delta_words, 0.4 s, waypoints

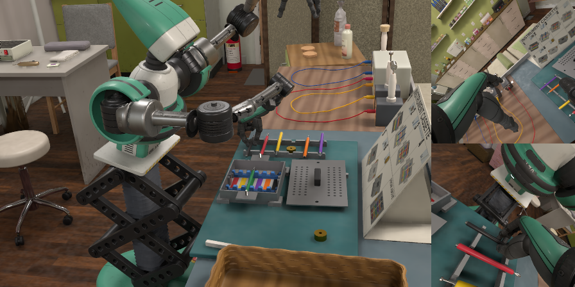R 58 730 1534, 0 100 0, -97 0 25, 6, tips 15 35 125, 24 55 126, 6 56 125, -10 40 65, -21 39 59. L 238 356 1681, 0 100 0, -93 0 38, 96, tips 15 12 123, 21 -106 124, 4 -106 125, -13 -107 122, -28 -104 102. Base. Camera 765, -3 43 90, 100 8 0

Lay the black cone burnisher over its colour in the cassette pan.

R up 4 ccw 1 close 6t501509497i499495498m500498498r500500496l501501496 L right 0 B500500500
